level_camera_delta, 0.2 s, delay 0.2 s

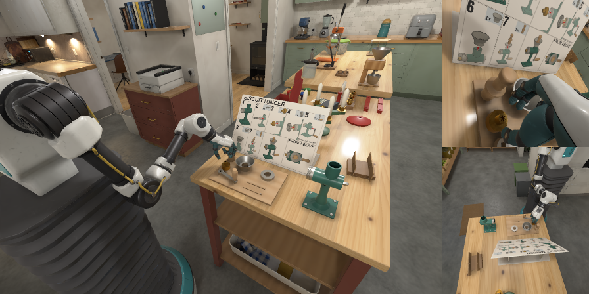R -25 546 730, 0 100 0, 96 -1 28, 38, tips 15 20 125, 24 73 126, 6 73 126, -10 40 66, -22 40 59. Base. Camera 1492, -4 56 83, 100 8 0

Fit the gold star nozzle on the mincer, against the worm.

R502501503500500500499t500500500m500500500r500500500l500500500 B500500500
